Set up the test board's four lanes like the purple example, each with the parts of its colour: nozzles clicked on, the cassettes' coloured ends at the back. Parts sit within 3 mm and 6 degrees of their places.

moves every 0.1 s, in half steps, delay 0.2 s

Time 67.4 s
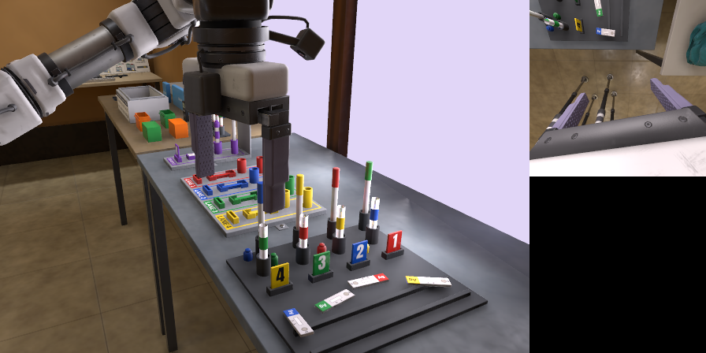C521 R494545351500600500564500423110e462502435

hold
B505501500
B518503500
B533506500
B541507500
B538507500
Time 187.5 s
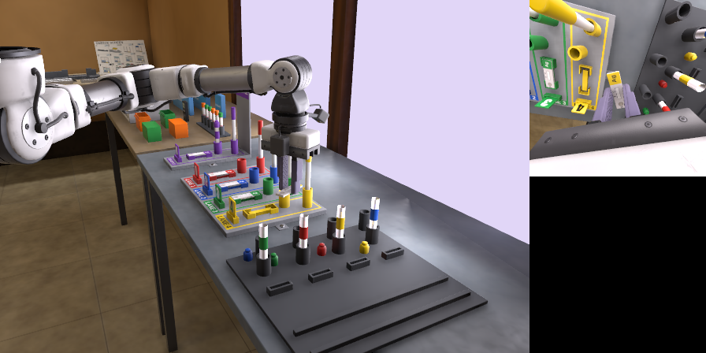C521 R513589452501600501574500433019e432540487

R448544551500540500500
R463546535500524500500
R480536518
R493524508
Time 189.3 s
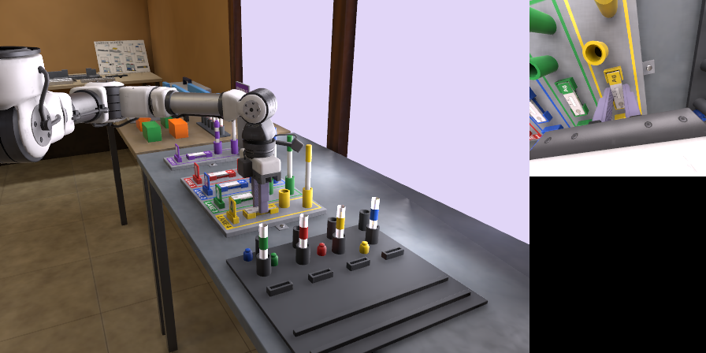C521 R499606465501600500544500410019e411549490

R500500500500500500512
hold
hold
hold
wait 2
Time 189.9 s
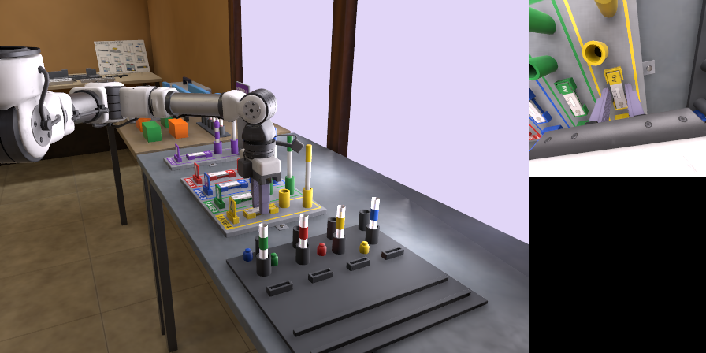C521 R499606465501600500544500410031e411549490

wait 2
R500486500
R501472496500500500484e504494500
R514464480
R529464458499498502500
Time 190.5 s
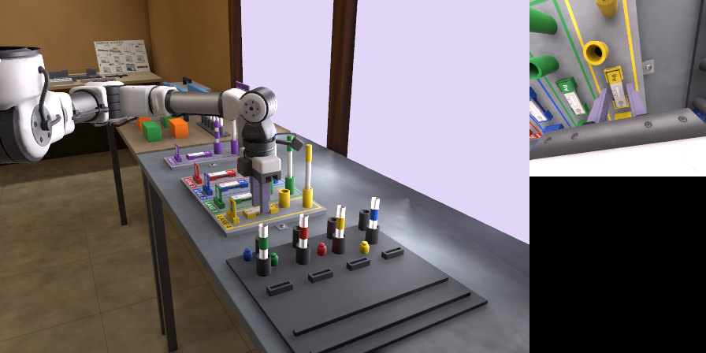C521 R499604465501600500544500410031e411549490

R548470433499494502500
R561476416500492500500
R567484406500490500500
R567488406500490500500
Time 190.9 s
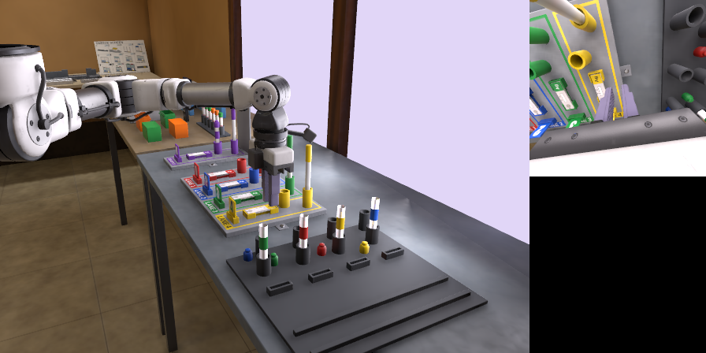C521 R507597454500600500547500412015e420546489

R567494406500490500500e599498466
R564498409500492500500e595504460
R554508422500494500500
R542514441500496500500
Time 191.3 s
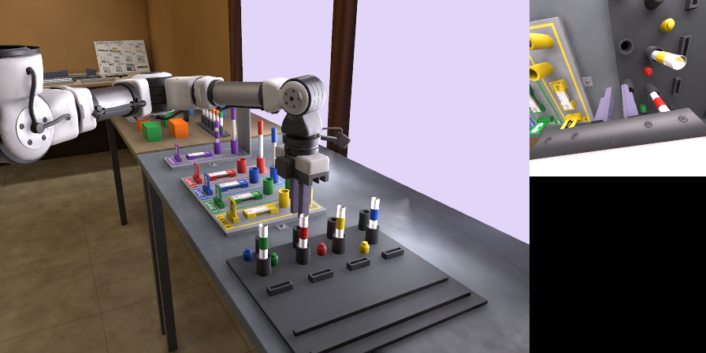C521 R521595435500600500553500415015e441544483

R525520465
R510518485
R501514496
hold
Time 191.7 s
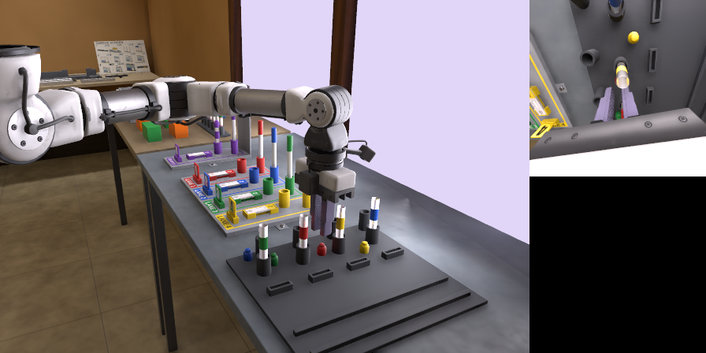C521 R528598424500600501555501416015e454545477

R500502500
hold
hold
R502506501
R502514501
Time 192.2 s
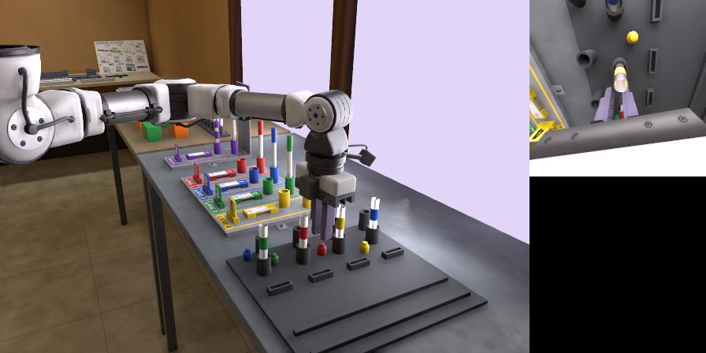C521 R528600423500600500555500416015e454546476

R502524501
R500528500
R500524500
R500516500
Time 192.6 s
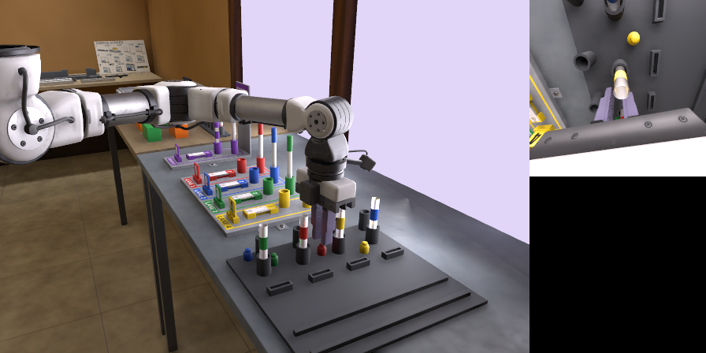C521 R528603424500600501555501416015e454547476

R500508500
hold
hold
R500504500500498500485
hold
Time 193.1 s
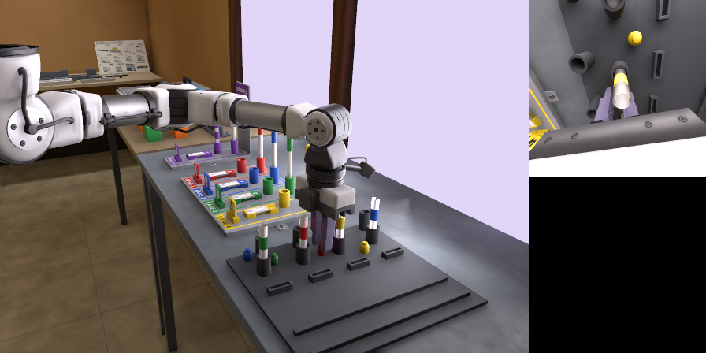C521 R528606424500600500555500416015e454548476

R500506500
hold
hold
hold
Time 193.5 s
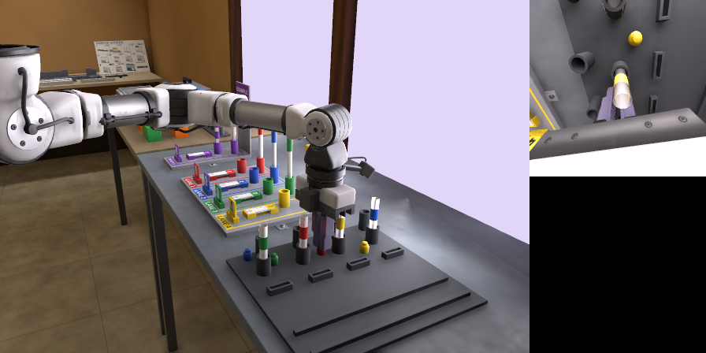C521 R529606424500600500556500417009e454549476

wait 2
R500490500
R500472500501498498500
R500440500506496491500
R498416499510492485500
R493400495515490478500e491448507
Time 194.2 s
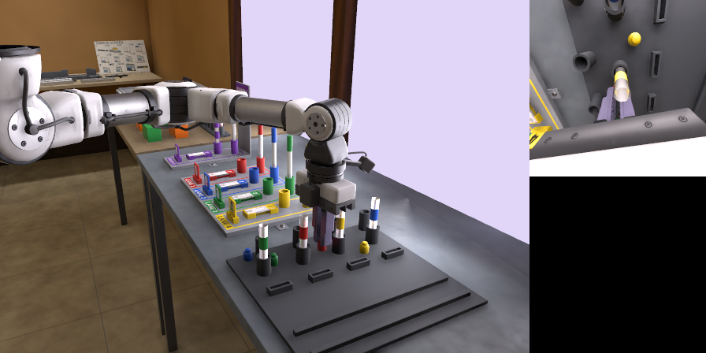C521 R529602424501600501556500417008e454547476

R485398490518488475500
R469412479520488476500
R458436471519490479500
R458470471513492484500
